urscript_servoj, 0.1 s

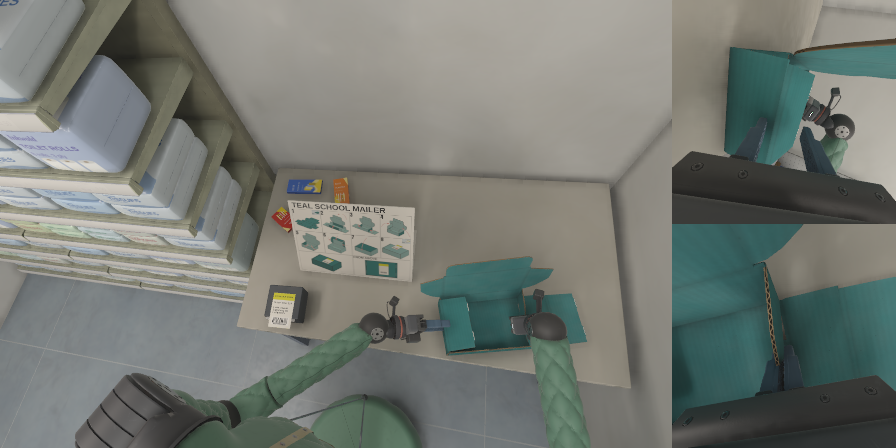R joints 12 34 -31 95 37 -70 -6, 699 -277 19, 25 17 -95, 56 -83 0, 4. L joints -11 11 -28 107 56 -33 35, 554 -78 93, 53 -79 -31, 17 -26 95, 47. Torso joints 939. Base. Camera 324 -118 1325, 27 36 -89, 50 -84 -19
servoj([0.2071, 0.5998, -0.5462, 1.6650, 0.6456, -1.2232, -0.1030]) # right
rq_move(247) # right
servoj([-0.1871, 0.1981, -0.4854, 1.8663, 0.9788, -0.5676, 0.6104]) # left
rq_move(146) # left
set_torso([0.939])
set_base([0.000, 0.000, 0.0000])

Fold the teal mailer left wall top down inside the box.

servoj([0.2022, 0.5967, -0.5460, 1.6606, 0.6410, -1.2081, -0.1035]) # right
rq_move(255) # right
servoj([-0.1878, 0.1481, -0.4557, 1.8914, 0.7849, -0.7099, 0.7402]) # left
rq_move(147) # left
set_base([0.000, 0.000, 0.0001])
